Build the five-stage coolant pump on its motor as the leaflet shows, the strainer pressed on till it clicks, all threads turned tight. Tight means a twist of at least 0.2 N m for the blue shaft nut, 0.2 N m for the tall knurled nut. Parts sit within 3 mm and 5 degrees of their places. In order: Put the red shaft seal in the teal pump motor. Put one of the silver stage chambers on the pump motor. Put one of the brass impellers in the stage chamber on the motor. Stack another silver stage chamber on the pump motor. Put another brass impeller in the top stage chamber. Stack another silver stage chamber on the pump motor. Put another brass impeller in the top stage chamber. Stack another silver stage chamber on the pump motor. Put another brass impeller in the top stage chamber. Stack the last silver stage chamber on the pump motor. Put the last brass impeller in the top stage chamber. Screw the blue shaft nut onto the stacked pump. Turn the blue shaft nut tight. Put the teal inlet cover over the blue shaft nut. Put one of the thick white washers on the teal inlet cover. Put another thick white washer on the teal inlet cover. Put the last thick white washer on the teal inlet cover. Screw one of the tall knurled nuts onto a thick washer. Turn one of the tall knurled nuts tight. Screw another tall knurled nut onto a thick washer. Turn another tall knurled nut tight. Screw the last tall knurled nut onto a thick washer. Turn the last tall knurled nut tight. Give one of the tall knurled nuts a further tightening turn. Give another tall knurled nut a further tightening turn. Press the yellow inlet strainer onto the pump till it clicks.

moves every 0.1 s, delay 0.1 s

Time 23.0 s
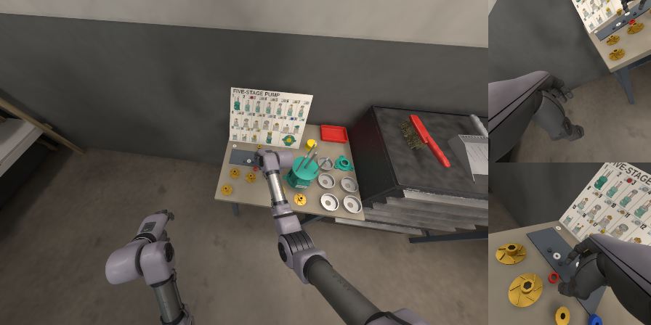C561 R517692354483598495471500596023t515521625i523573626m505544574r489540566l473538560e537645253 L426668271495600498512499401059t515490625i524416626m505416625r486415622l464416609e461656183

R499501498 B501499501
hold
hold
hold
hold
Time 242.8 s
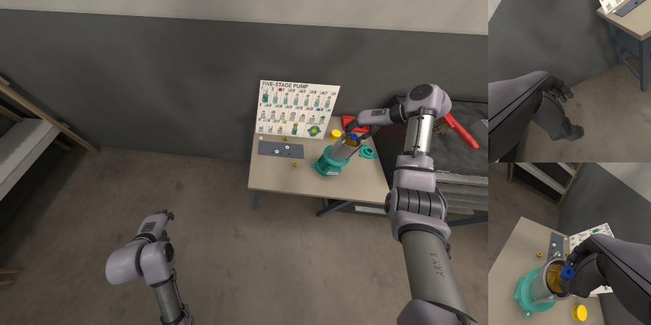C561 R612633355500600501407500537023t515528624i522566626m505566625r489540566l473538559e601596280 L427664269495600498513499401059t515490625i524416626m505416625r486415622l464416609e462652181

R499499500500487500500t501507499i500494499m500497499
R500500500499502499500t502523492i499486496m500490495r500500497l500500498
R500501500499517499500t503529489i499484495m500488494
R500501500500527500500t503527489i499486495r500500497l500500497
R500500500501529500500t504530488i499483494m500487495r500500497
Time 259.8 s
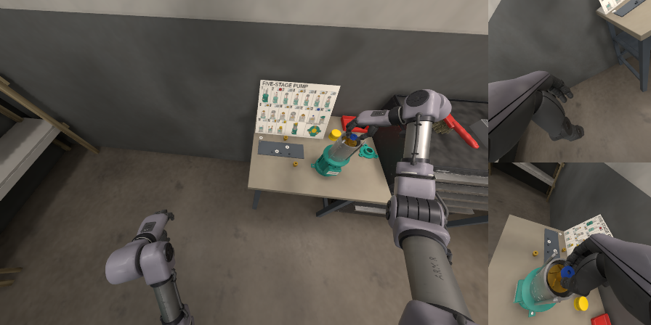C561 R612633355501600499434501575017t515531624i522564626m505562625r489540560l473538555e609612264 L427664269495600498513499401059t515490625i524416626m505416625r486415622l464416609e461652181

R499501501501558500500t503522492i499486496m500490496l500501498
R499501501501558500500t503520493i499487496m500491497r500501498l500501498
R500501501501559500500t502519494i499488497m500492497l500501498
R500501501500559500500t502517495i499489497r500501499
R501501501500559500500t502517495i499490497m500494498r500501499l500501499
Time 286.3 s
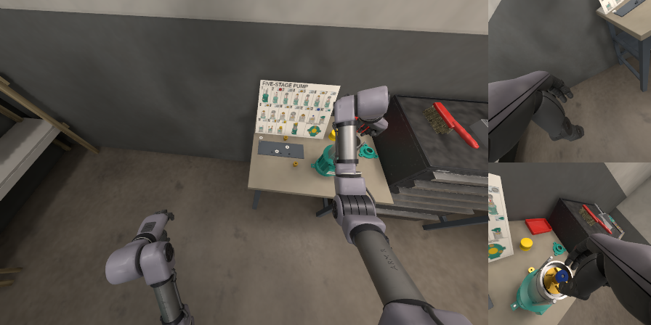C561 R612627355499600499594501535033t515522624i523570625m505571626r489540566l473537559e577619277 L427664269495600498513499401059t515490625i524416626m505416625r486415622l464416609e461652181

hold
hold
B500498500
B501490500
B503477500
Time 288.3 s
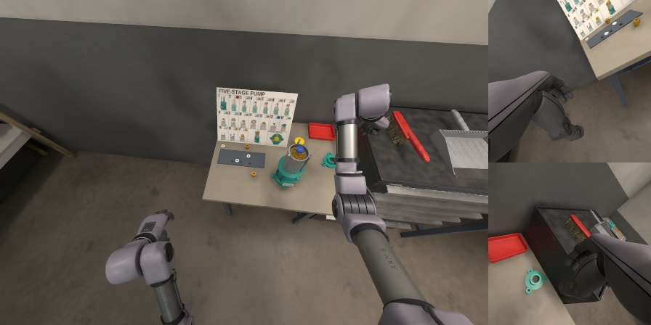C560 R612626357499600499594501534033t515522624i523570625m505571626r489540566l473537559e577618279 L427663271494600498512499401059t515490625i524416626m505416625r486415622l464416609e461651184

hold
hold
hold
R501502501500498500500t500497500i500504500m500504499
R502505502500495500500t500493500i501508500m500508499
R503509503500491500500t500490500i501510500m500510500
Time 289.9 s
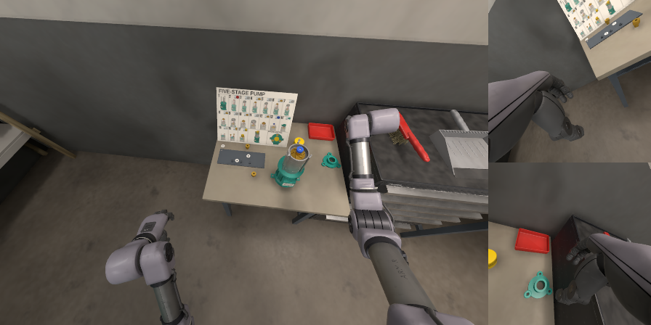C560 R618642362500600500559500580062t515509624i524585625m505585625r489540566l473537559e590624268 L427663271495600498512499401059t515490625i524416626m505416625r486415622l464416609e461651184

R506519504500486500500
R504525504500488501500
R504531503501490501500
R503539503501492500500
R502546502500494500500
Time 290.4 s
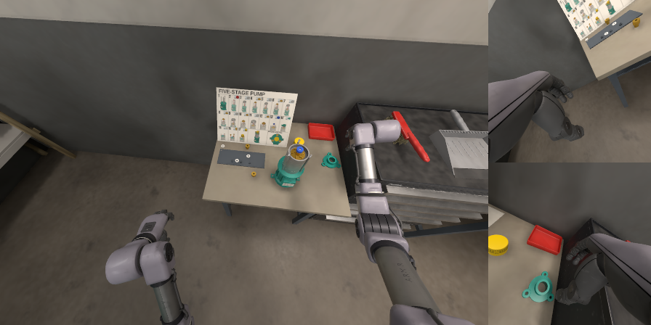C560 R621656365500600500536500593062t515509624i524585625m505585625r489540566l473537559e594625265 L427663271495600498512499401059t515490625i524416626m505416625r486415622l464416609e461651184

R501547501500495500500
R501544501
R501538500501498500500
R500530500
R500521500500499499500
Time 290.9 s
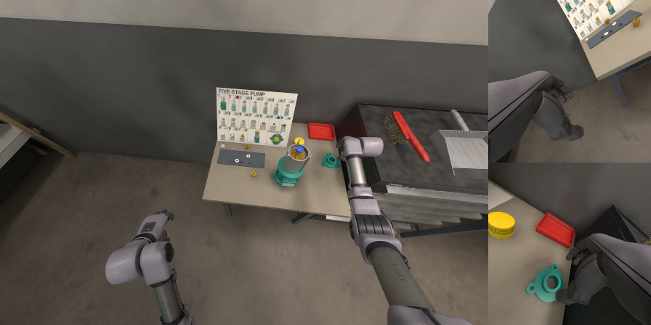C560 R622679366499600500529500596062t515509624i524585625m505585625r489540566l473537559e590627265 L427663271495600498512499401059t515490625i524416626m505416625r486415622l464416609e461651184

R500514501
R500506501
hold
hold
hold
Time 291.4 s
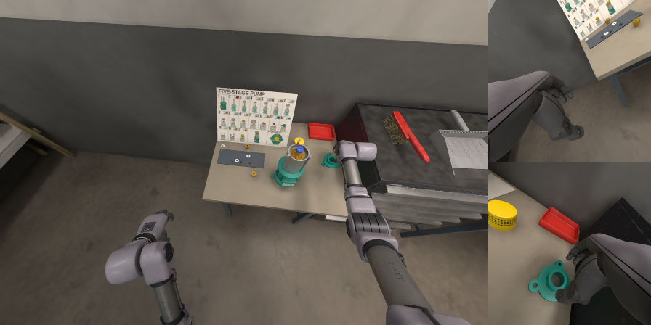C560 R622684366500600500529500596062t515509624i524585625m505585625r489540566l473537559e589627266 L427663271495600498512499401059t515490625i524416626m505416625r486415622l464416609e461651184

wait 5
R500492500
R500483500
R500473500500499500500
R500465500500498501500
R500458500
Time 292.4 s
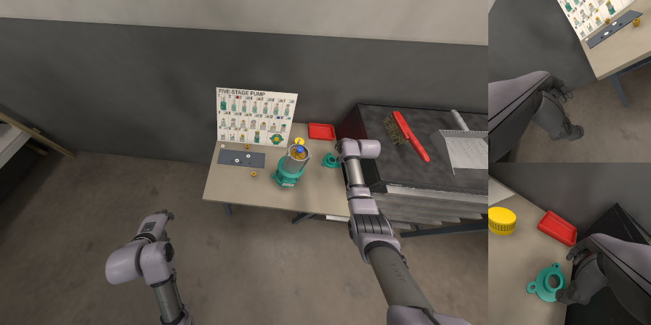C560 R622677366501600500528500596062t515509624i524585625m505585625r489540566l473537559e591627265 L427663271495600498512499401059t515490625i524416626m505416625r486415622l464416609e461651184

R501455500500498500500
R500459500
R500466500
R500474500500499501500
R500482500
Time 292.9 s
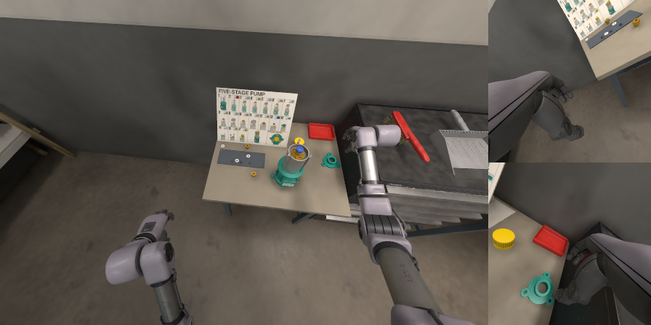C560 R622655366500600500526500597062t515509624i524585625m505585625r489540566l473537559e597623265 L427663271495600498512499401059t515490625i524416626m505416625r486415622l464416609e461651184

R500496500
R500509500
R500522500500499500500
R500531500500498500500
R500541500
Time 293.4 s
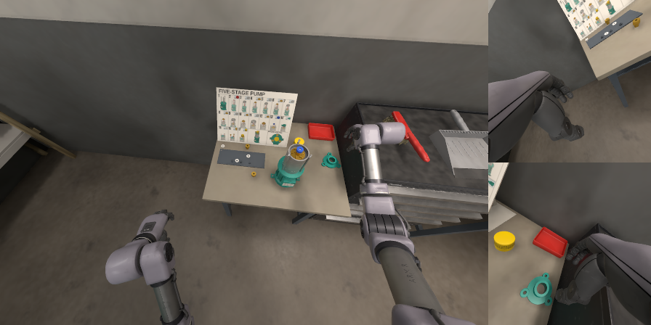C560 R622656366500600500524500597062t515509624i524585625m505585625r489540566l473537559e596623265 L427663271495600498512499401059t515490625i524416626m505416625r486415622l464416609e461651184

R500549500500498500500
R499550500
R500548500500499500500
R500543500500499499500
R500535500501499499500
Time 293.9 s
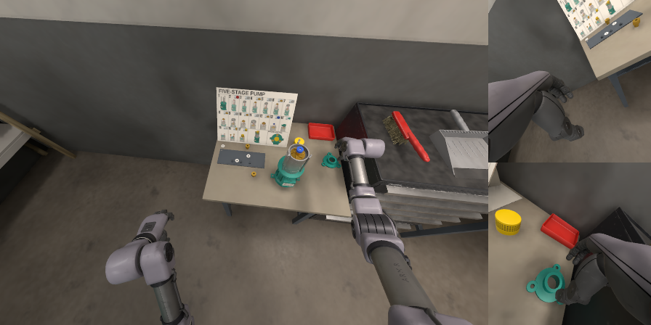C560 R622683366499600499521501598062t515509624i524585625m505585625r489540566l473537559e590626267 L427663271495600498512499401059t515490625i524416626m505416625r486415622l464416609e461651184

R500527500501499500500
R500520500t500503500i500498500m500498500
R500514501t500507500i499494500m500495500
R500512500t500510500i499491500m500492500
R500506500t500510500i499490500m500490500
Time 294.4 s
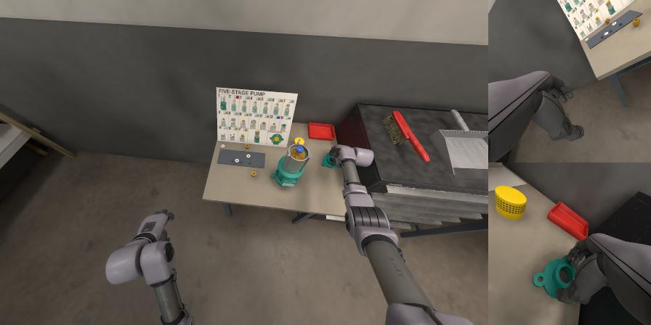C560 R622695366499600500520500598053t515513624i524581625m505582625r489540566l473537559e587623271 L427663271495600498512499401059t515490625i524416626m505416625r486415622l464416609e461651184

Rt500503500i500495500m500495500
Rt500497500i500496500m500495500
R500500500t501508499i500496499m500497499r500500499l500500499
Rt502521496i499491498m500492497r500500497l500500498
Rt502529493i499487497m500488496l500500497
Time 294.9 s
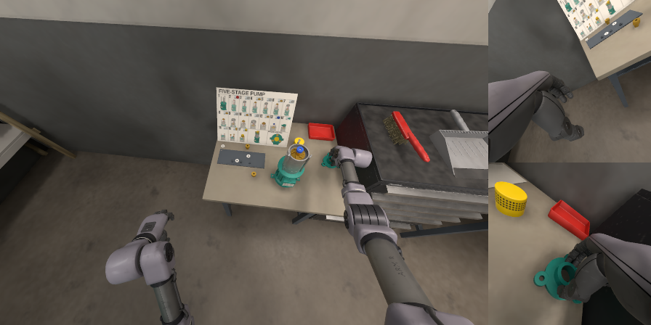C560 R622696366499600500520500598042t515517624i523574625m505574625r489540565l473537559e586623271 L427663271495600498512499401059t515490625i524416626m505416625r486415622l464416609e461651184

Rr500500497
Rt502528493i499484497m500485496r500500497l500500498
Rr500500497l500500498
Ri499485497r500500497l500500498
R500499500t503525494i499487497m500488496r500501497l500500498
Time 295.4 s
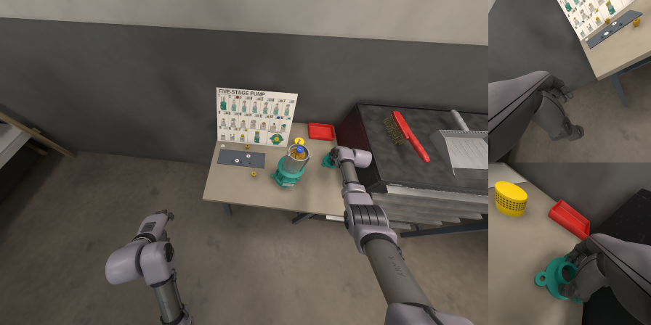C560 R622696366499600500520500598039t514519624i523573625m505574625r489540560l473537555e586623271 L427663271495600498512499401059t515490625i524416626m505416625r486415622l464416609e461651184

R499493501t503522495i499489498m500490497l500501498
R499485502t502520496i499490498r500501498l500501498
R496478502t502518496i499491498m500491497r500501498
R493472501t502517497m500492498l500501499
R487468497r500501499l500501499
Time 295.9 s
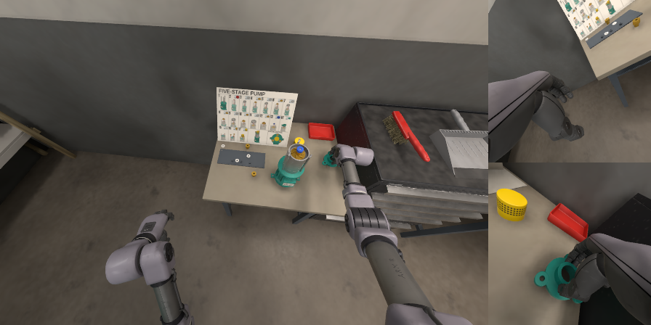C560 R620690366499600500520500598040t515518624i523573625m505574625r488541556l473538552e588626267 L427663271495600498512499401059t515490625i524416626m505416625r486415622l464416609e461651184

R482465494t502518496r500502499l500501499
R476460491t502519496m500491497l500501499
R473456490
R471453490t502521495i499489498m500490497
R470454490t502523495
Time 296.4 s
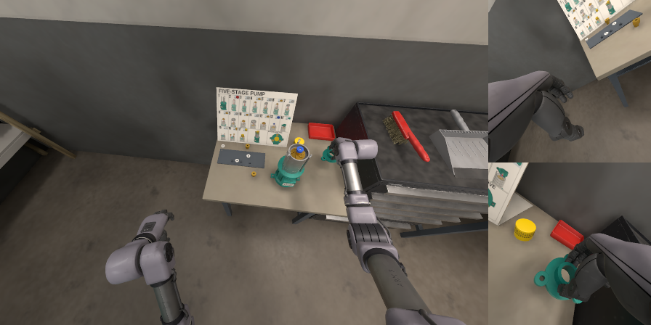C560 R610672362500600501520499598040t515518624i523573625m505574625r488543555l472540551e590632259 L427663271495600498512499401059t515490625i524416626m505416625r486415622l464416609e461651184

R469452490m500489497
R470452490
R470452490t502522495m500490497
R470454490t501521496
R470453490
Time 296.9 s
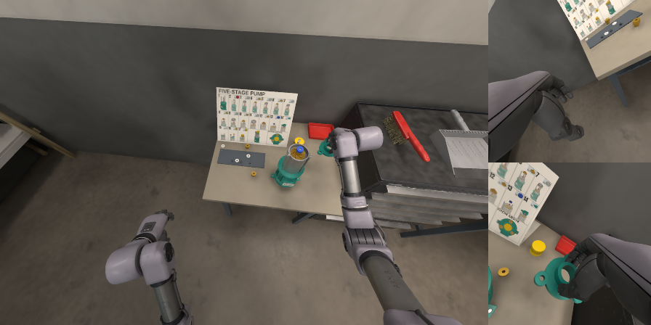C560 R593646356500600501520499598040t515519624i523573625m505574625r488543555l472540551e585634259 L427663271495600498512499401059t515490625i524416626m505416625r486415622l464416609e461651184

R471455491t501519496i499490498
R474460492499500500500t502519496m500491497
R475465492t502518496i499491498
R478475493t502517497m500492498
R480482494
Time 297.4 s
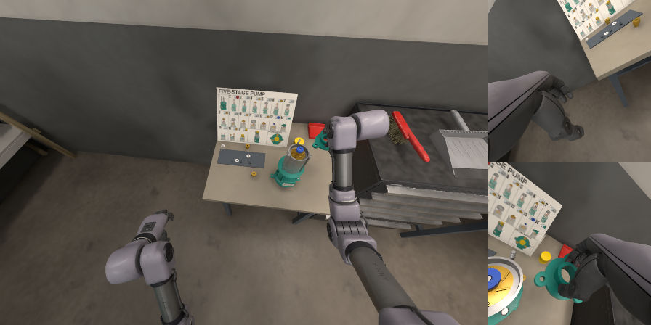C560 R580627351500600500521500598040t514518624i523573625m505574625r488543555l472540551e575632266 L427663271495600498512499401059t515490625i524416626m505416625r486415622l464416609e461651184

R479491493
R475495492
R469498489
R465499487
R467499488
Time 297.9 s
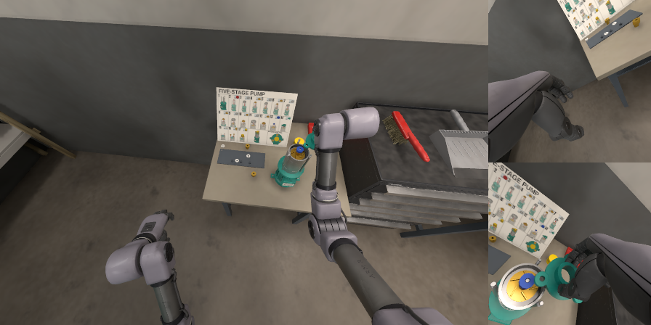C560 R567623346500600500521500598040t514518625i523573625m505574625r488543555l472540551e560633268 L427663271495600498512499401059t515490625i524416626m505416625r486415622l464416609e461651184

R472499490
R480498493
R487498496
R493499498
hold
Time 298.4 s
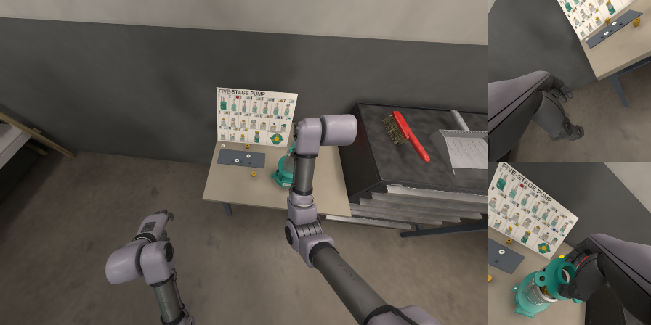C560 R554623341500600500520500598040t514518625i523573625m505574625r488543555l472540551e542634265 L427663271495600498512499401059t515490625i524416626m505416625r486415622l464416609e461651184

hold
hold
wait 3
R500499501
R500501501500501500500
R500504502
